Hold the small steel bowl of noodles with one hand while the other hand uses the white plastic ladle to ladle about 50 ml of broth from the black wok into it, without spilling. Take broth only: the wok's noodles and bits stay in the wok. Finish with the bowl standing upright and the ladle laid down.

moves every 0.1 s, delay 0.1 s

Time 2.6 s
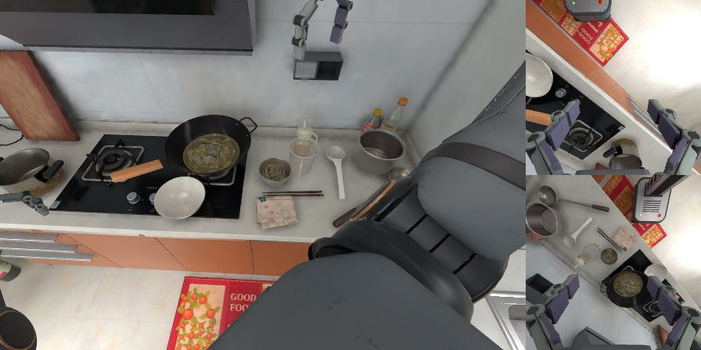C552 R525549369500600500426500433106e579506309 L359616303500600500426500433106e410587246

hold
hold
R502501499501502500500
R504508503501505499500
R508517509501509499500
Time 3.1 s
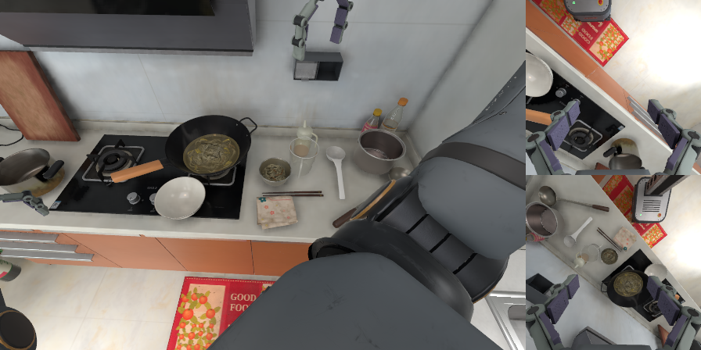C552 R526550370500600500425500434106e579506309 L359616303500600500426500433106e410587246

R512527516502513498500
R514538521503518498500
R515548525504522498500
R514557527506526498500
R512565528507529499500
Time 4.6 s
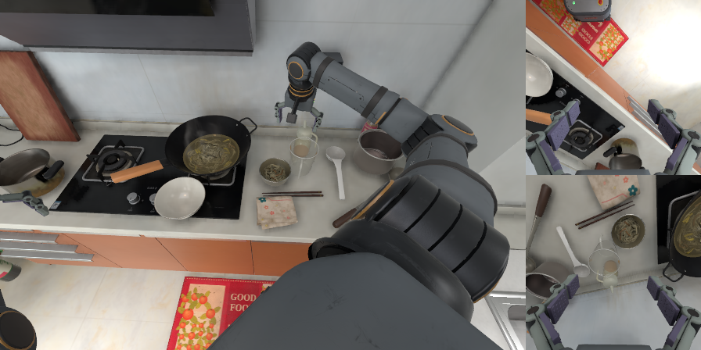C552 R524618392506597522408497539106e580573324 L359616303500600500426500433106e410587245

R484526496507517505500
R488517496505512504500
R493509497
hold
hold
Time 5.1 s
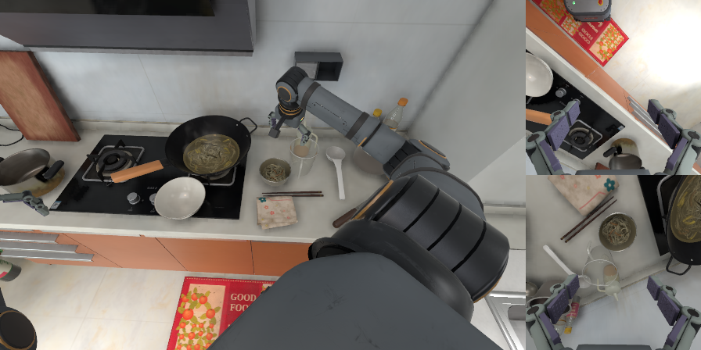C552 R519627392505596528418488556106e575586322 L359616303500600500426500433106e410587246

R500499498500501500500
hold
hold
R501499498500501500460 L501499498500501500460
R498503497501503501460 L502499500501505499460
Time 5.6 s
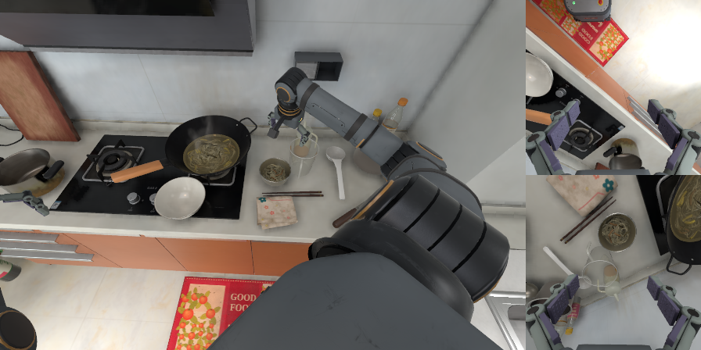C552 R518627392506596528419488557106e574587322 L359616303500600500426500433106e410587246

R493509496503507503460 L505499504502510499460
R487516494504513504500 L507499508503516498460
R483521493505517506460 L509499511503520498460
R480522492506519507460 L509499512503523498460
R480523491506520507460 L510499513504524498464
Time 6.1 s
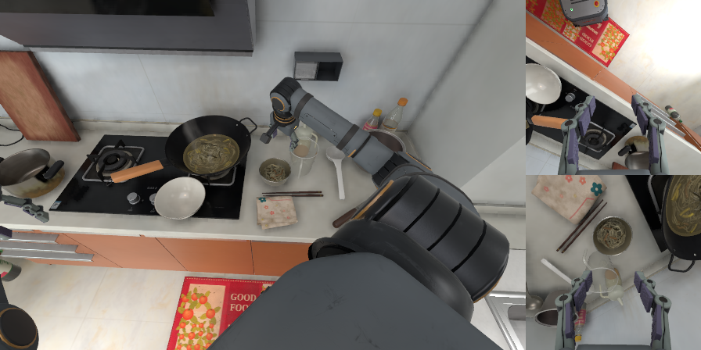C552 R514633391505595531428482567066e571593320 L361616306502600502415503447055e410586246

R483524488505518506463 L510498513504525498500
R490527485504515505500 L511498513505525498500
R501535480503510504500 L511498513505525498500
R512543476 L512498513505524498500
R520548474501502501500 L512497512505524498500
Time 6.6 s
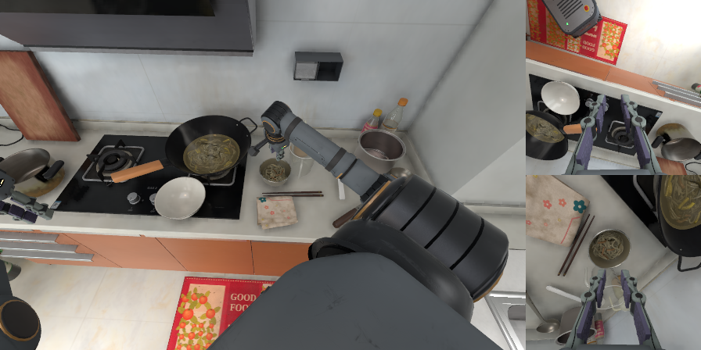C552 R510645386505593535445473579026e567603313 L365616312507600506403508479026e412584248

R522548474 L512497512505524498500
R519539478 L512497512505525499500
R514528483 L512498513505525499500
R508516489 L512498513505524499500
L512498512506524499500
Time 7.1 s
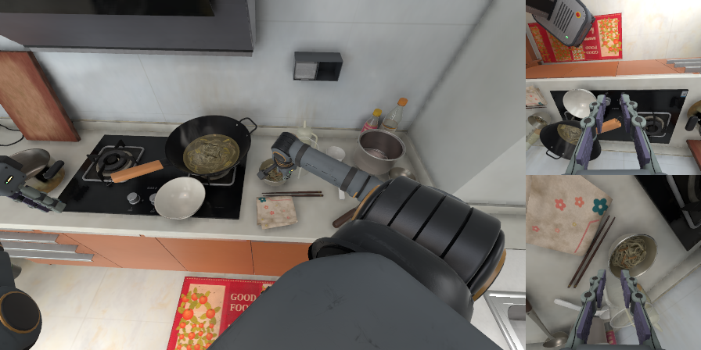C552 R517661378505593536446472580026e575603305 L369616318511599509401510513026e412582251

L513497512506524499500
L513497511506524499500
L513496511507524499500
L514496511507524499500
L514497511507524500500
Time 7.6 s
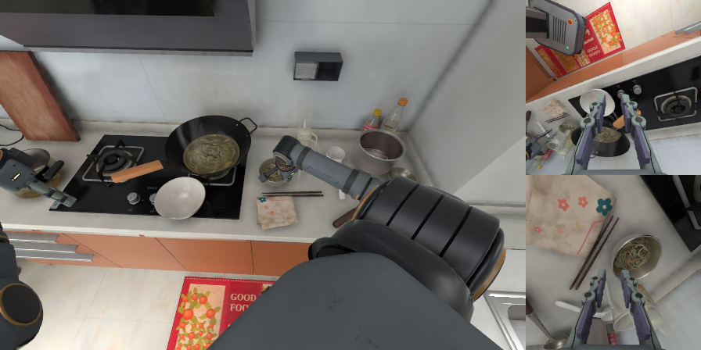C552 R518662377505593536446473580026e576603304 L374615323517598513411509545026e413580253

L514497511507524500500
L514496511507524500500
L514496511507524500500
L514496511508524500500
L514496511508524500500
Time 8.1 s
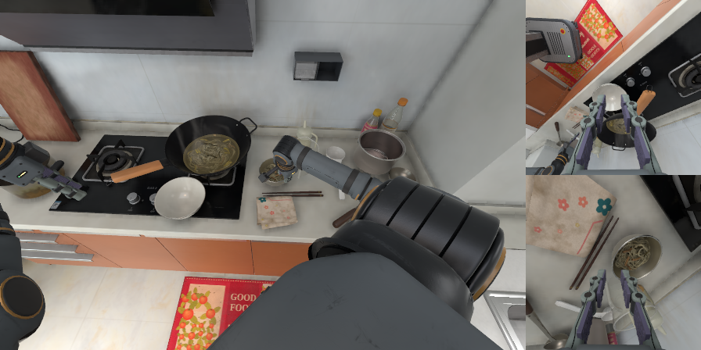C552 R517662377505593536446473580026e576603304 L380614328521597515431504572026e414577255

L515496510508524500500
L515496510508524501500
L515496509509524501500
L515495510509523501500
L516495509509523501500
